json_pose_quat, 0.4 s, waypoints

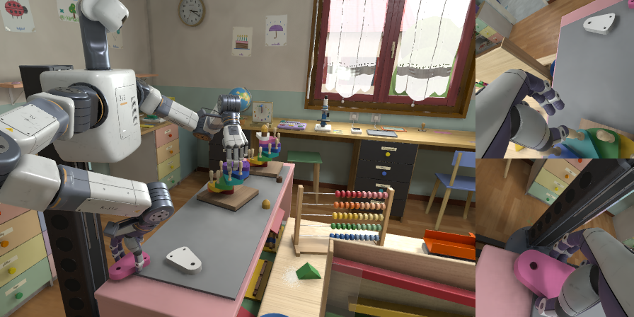R 218 -314 824, 0 0 -100, -84 54 0, 58, tips 15 10 124, 24 84 126, 7 83 126, -10 40 66, -21 39 59. L 460 17 975, 1 1 -100, -25 97 1, 21, tips 14 -29 125, 24 -65 125, 6 -65 125, -10 -40 66, -21 -39 60. Base. Camera 513 -939 1322, -3 95 -32, 100 3 1
{"right": {"position": [0.218, -0.314, 0.824], "rotation": [0.001, 0.481, -0.877, 0.001], "gripper": 0.058, "thumb": [0.015, 0.010, 0.124], "index": [0.024, 0.084, 0.126], "middle": [0.007, 0.083, 0.126], "ring": [-0.010, 0.040, 0.066], "little": [-0.021, 0.039, 0.059]}, "left": {"position": [0.460, 0.017, 0.975], "rotation": [0.006, -0.126, 0.992, 0.005], "gripper": 0.021, "thumb": [0.014, -0.029, 0.125], "index": [0.024, -0.065, 0.125], "middle": [0.006, -0.065, 0.125], "ring": [-0.010, -0.040, 0.066], "little": [-0.021, -0.039, 0.060]}, "base": [0.000, 0.000, 0.000]}

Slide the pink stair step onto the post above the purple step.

{"right": {"position": [0.220, -0.315, 0.824], "rotation": [0.001, 0.475, -0.880, 0.001], "gripper": 0.054, "index": [0.024, 0.076, 0.126], "middle": [0.007, 0.081, 0.125]}, "left": {"position": [0.462, 0.021, 0.995], "rotation": [0.002, -0.126, 0.992, 0.000], "thumb": [0.018, -0.029, 0.125], "middle": [0.006, -0.064, 0.125], "ring": [-0.010, -0.040, 0.065], "little": [-0.021, -0.039, 0.059]}}
